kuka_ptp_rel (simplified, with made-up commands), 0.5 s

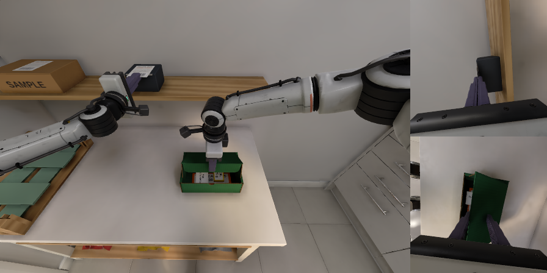R joints 101 10 -118 85 96 -63 -17, 502 -25 902, 13 0 -99, 99 0 13, 49. L joints 66 53 -73 108 -13 -52 -2, 693 250 1155, 100 -1 1, 1 0 -100, 0. Torso joints 403. Base. Head 0 44. Camera 151 0 1376, 72 0 -69, 0 -100 0

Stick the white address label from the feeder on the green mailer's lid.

R: PTP_REL {A1 0.56, A2 0.23, A3 -0.42, A4 1.77, A5 -1.55, A6 0.83, A7 2.01}
R: GRIP(43.9)
L: PTP_REL {A1 0.01, A2 0.04, A3 0.01, A4 0.10, A5 0.00, A6 -0.06, A7 -0.01}
L: GRIP(0.0)
